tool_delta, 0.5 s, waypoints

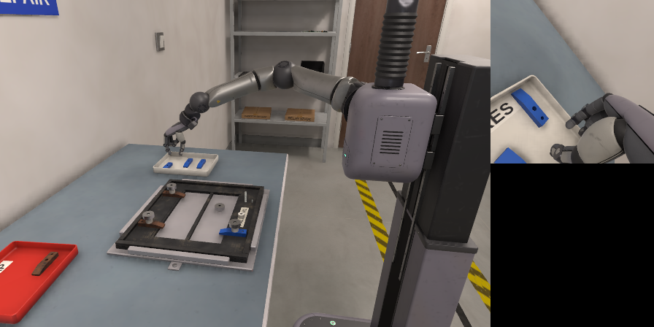R -245 421 1079, 0 100 0, -99 0 17, 15, tips 13 20 104, 13 59 106, 5 36 63, -9 34 55. Base. Camera 458, 0 40 92, 100 0 0

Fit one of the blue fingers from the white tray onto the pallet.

R502452498500500500501t500500500i500500499m500500500r500500500
